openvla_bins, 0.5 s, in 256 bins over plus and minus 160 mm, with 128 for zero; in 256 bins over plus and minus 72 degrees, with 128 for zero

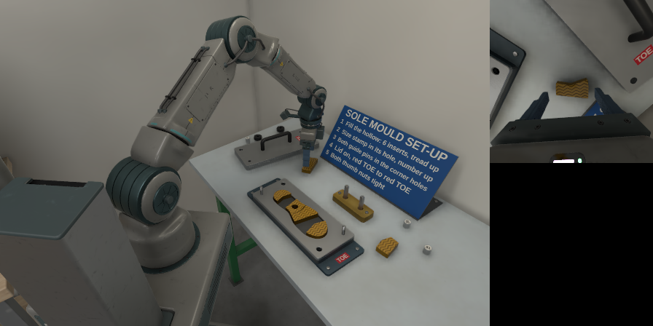R 222 -29 1114, 7 80 59, 32 -58 75, 90. Base. Camera 711, -9 -80 -59

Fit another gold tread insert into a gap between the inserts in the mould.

129 129 130 127 128 126 208 128 128 128
